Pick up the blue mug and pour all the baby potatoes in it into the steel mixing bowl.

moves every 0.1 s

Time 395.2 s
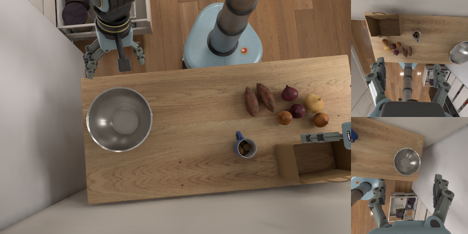C585 R464667296484592465407474473104e433602384 L588658255500600500401500490104e610615330

hold
R500501501 L500501501
R500506501e500507500 L500506501e500508500
R500513500e500513500 L500513500e500516500
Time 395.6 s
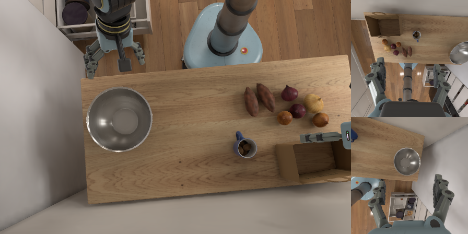C585 R464669297484592465407474473104e433603384 L588660255500600500401500490104e610617330

R501520500e500519499 L500520500e500525499
R500524500e498525499 L500524500e499535498
R501524501e499525499 L500524501e499533498
R500522500e499524500 L500523501e500529499
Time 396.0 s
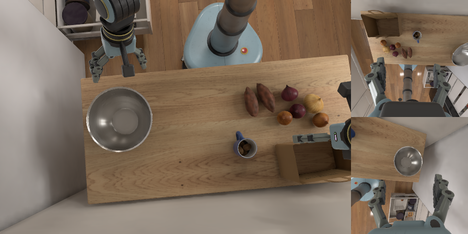C585 R464679296484593466407474473104e433613384 L588669254500600500401500490104e610629329

R500520500e500523500 L501521501e500525499
R500522501e499526500 L501523501e500527499
R500521501e499525500 L501521500e500525499
R500521501e499524500 L500521500e500525499
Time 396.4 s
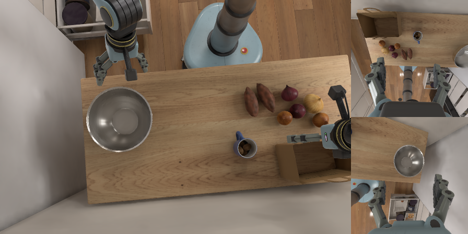C585 R464687296484592465407474473104e432623384 L589678255500600500401500490104e610640329

R500519501e499523500 L500519501e500523499
R500520501e499524500 L500520501e500524499
R500520500e499524500 L500520501e500524499
R500521500e499526500 L500521500e500526499
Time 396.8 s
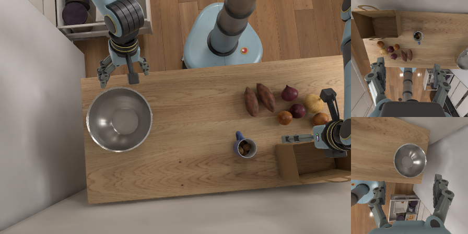C585 R464696296484593465407474473104e432633384 L588687255500600500401500490104e609650328

R500521500e499527500 L500521500e500526499
R501523501e498531500 L501523501e500528498
R501522501e498531500 L501521501e500527498
R500517501e499527500 L500517501e500523498
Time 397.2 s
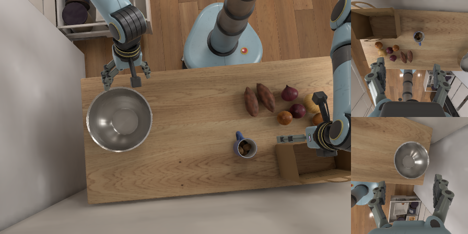C585 R464705296484592465407474473104e431645384 L589696255500600500401500490104e609661328

R499510501e499518501 L500510501e500515499
hold
hold
hold
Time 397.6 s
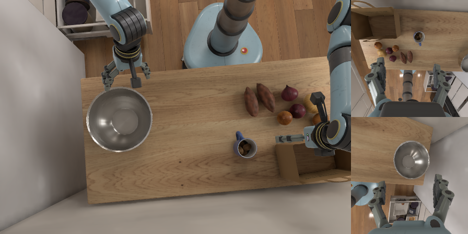C585 R464707296484592465407474473104e431650384 L588697255500600500401500490104e609665327

hold
hold
R509510495497495496500
R519520489495491493500
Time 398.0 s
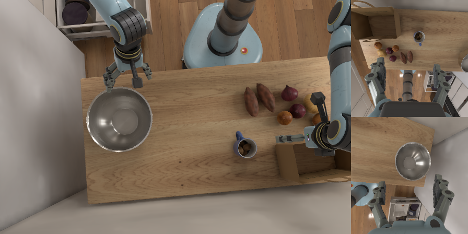C585 R466709295489592463408477469104e430655384 L589698255500600500401500490104e609665327

R527529484493488490500
R532531482493486490500e506593488
R539531480494486490500e517628479
R542532478494487490500
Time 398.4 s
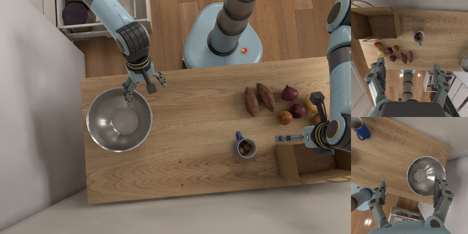C585 R480721288509589455412486454104e432689379 L588698255500600500401500490104e609665327

R543531478495488492500
R546532479496488492500
R547531478497488493500
R546531478498488493500
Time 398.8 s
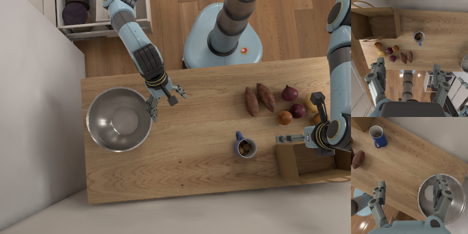C585 R498734279527584454420492440104e452722370 L589698255500600500401500490104e609665327

R546529478499489494500
R547528479499490495500
R548527479499490496500
R548527480499491496500
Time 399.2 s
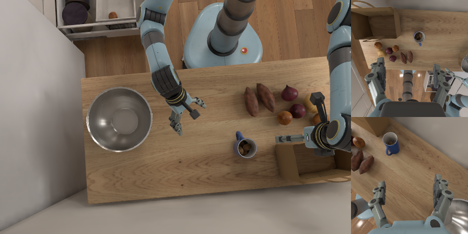C585 R518746270539582458430497429104e477738362 L589698255500600500401500490104e609665327

R547525479499491496500
R547525480499491497500
R547524479499491497500
R548525480499492498500
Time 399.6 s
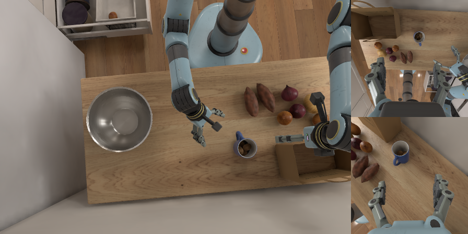C585 R538756262549579464440500420104e500743355 L588698255500600500401500490104e609665327

R547525480499492498500
R547525481499492498500
R543523483498493498500
R537521486498494499500
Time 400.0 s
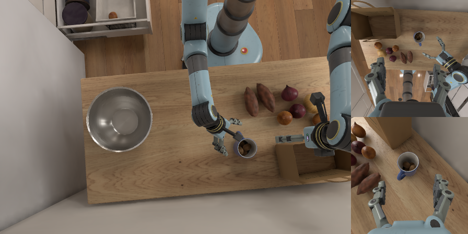C585 R557766254555578469450500413104e516741350 L589698255500600500401500490104e609665327

R523513491
R508505496499499500500
hold
hold
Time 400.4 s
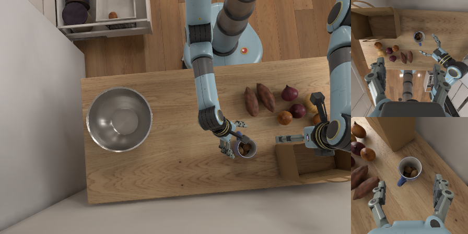C585 R561768253555577469452500412104e520739348 L588698255500600500401500490104e609665327

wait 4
R499500500
hold
hold
R500499501
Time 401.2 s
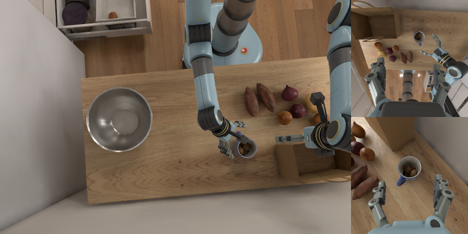C585 R561768253555577469452499412104e520739348 L589698255500600500401500490104e609665327

R503504499
R511515494
R520526489
R525532486
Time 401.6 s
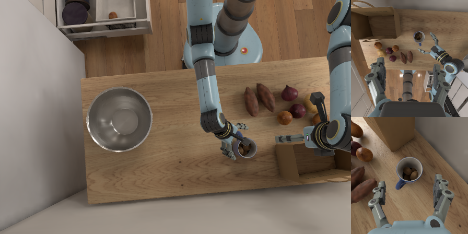C585 R565774250556577470452500412104e523738346 L588698255500600500401500490104e609665327

R524532487
R520527489500501500500
R515521492
R510514494
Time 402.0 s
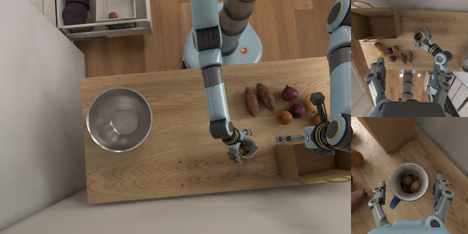C585 R574786246555578470452500412104e527732341 L589698255500600500401500490104e609665327

R507509496
hold
hold
hold
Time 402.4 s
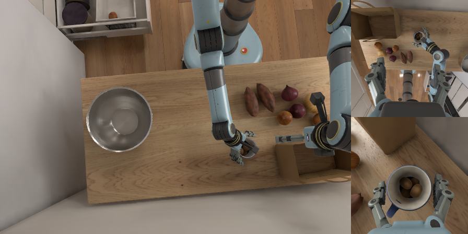C585 R576788245555577469452500412104e528730339 L589698255500600500401500490104e609665327

R500500501500500500460
R500500501500500500460
R500500501500500500460
R500499500500500500460
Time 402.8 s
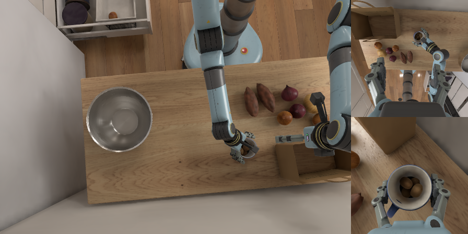C585 R575788245555577469452500412086e528731339 L589698255500600500401500490104e609665327

R500499500500500500460
R500499500500500500490
R500499500500500500490
R500499500500500500490
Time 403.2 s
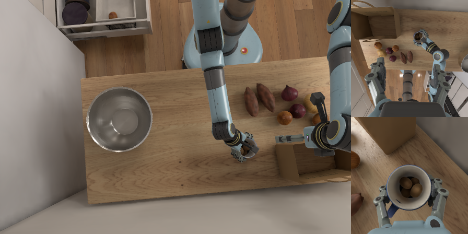C585 R576788245556577470452500412079e528730339 L589698255500600500401500490104e609665327

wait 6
R501499500
hold
hold
hold
R497486502
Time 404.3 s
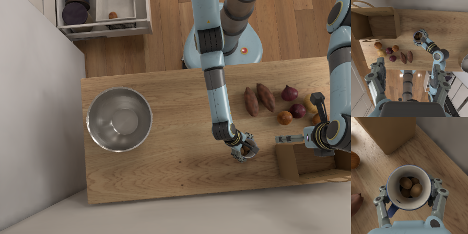C585 R576788245555578470452500412079e528730339 L589698255500600500401500490104e609665327

R493472504500501500500
R484460507502505500500
R474456512504510499500
R465457515506514499500
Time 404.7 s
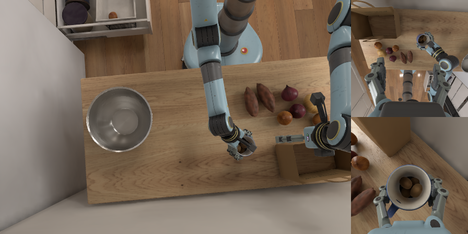C585 R568772248553578467443503418079e526735344 L589698255500600500401500490104e609665327

R459461518507515498500
R455466519507515498500
R453469520507515499500
R452473521507516499500
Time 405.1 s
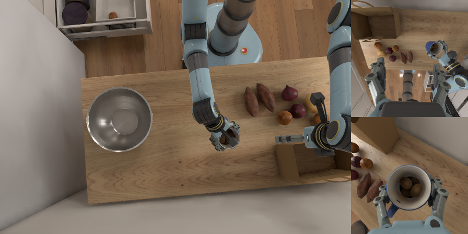C585 R549759256547581464427512433079e516741350 L588698255500600500401500490104e609665327

R451475522507516499500
R449478522507516499500
R448480522507515499500
R448482522507515499500
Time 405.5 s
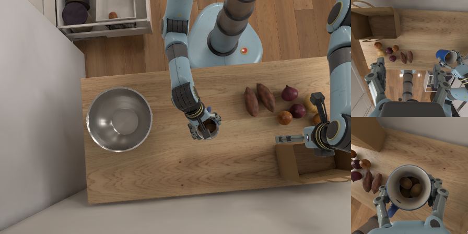C585 R528751264540583462414519452079e499742354 L588698255500600500401500490104e609665327

R447484523507516499500
R446485524507516499500
R446487524507516499500
R446490524507516499500
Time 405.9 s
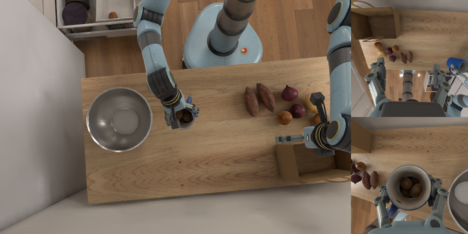C585 R507746273533586462406524475079e475737361 L588698255500600500401500490104e609665327

R446492524507516499500
R445494524507516499500
R445497524507516499500
R446501524507516499500
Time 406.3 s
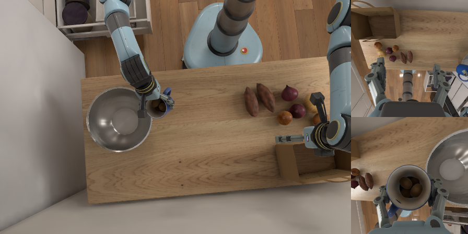C585 R484746282526590464404528499079e449721374 L588698255500600500401500490104e609665327

R448504523507515499500
R453507521506514500500
R461508517505512500500
R477505511503507500500
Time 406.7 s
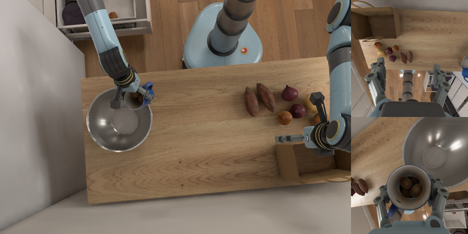C585 R466750290521592467406528519079e432694385 L588698255500600500401500490104e609665327

R491500504
R499498501
hold
R501498500501501500500
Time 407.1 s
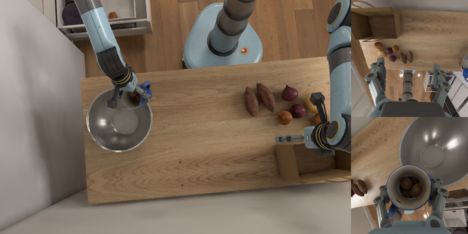C585 R465750290520592467406528520079e431689385 L589698255500600500401500490104e609665327

R503498498503504497500
R505499495506509493500
R507499493507512491500
R508499491508513489500
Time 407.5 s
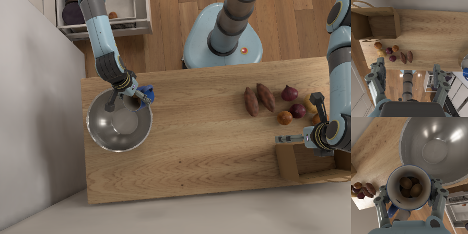C585 R467750288525593472413534535079e435701382 L588698255500600500401500490104e609665327

R507499491508513489500
R507499490508514488500
R505499490507514488500
R504500490506514487500
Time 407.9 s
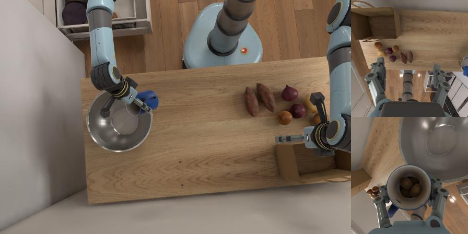C585 R470750283536590477428543554079e442711376 L588698255500600500401500490104e609665327

R503500489505513487500
R503501489505513487500
R502501489504513486500
R500502489504513486500
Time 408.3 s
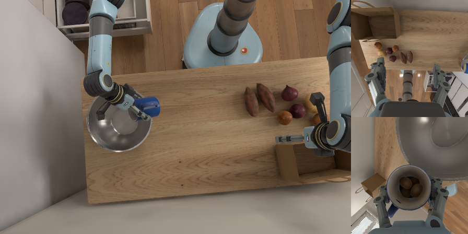C585 R471751279549584475449550569079e445714372 L588698255500600500401500490104e609665327

R499502490503513486500
R499502490502513485500
R498501490502512485500
R497501490501512485500
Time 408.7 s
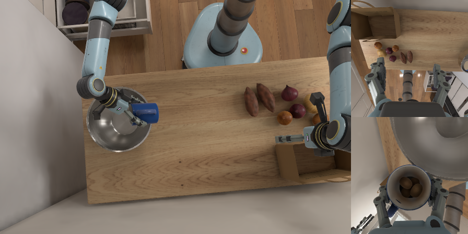C585 R470752274561573469473556579079e446716371 L588698255500600500401500490104e609665327

R496501490500512485500
R495501492500512484500
R494500493500511484500
R494499493499511484500
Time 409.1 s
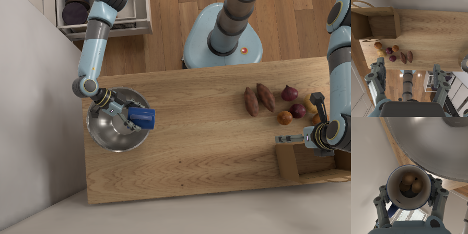C585 R468753271570559458500558581079e447717372 L588698255500600500401500490104e609665327

R493498493498511484500
R493497494497511484500
R493496495496510484500
R493495495496509484500
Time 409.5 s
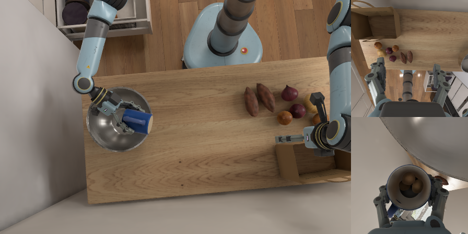C585 R465752268574540445525558577079e447718374 L588698255500600500401500490104e609665327

R493494496496509483500
R493493496495509483500
R493492498494509483500
R492491498493508483500
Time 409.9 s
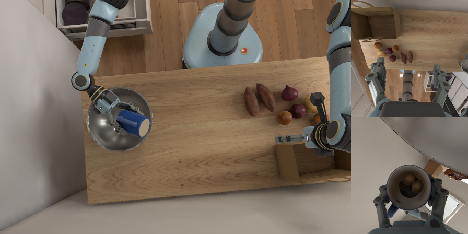C585 R462750266573518434549554569079e448720376 L588698255500600500401500490104e609665327

R492493500493507483500
R492493500493506483500
R493495501493504484500
R495496501493503486500
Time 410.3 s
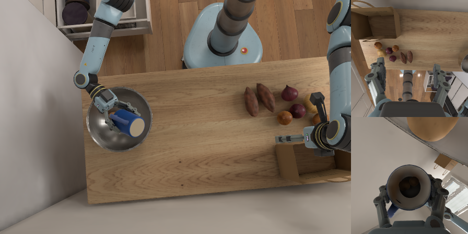C585 R459748266569494428565547559079e451724375 L588698255500600500401500490104e609665327

R497497501496502492500
R499498501498501497500
hold
hold
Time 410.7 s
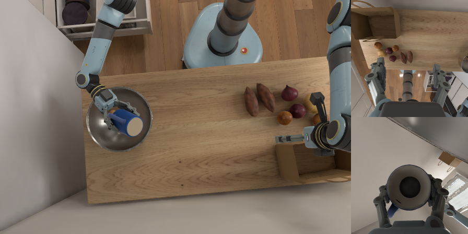C585 R458748266568489427569545557079e453725374 L588698255500600500401500490104e609665327

hold
hold
hold
hold
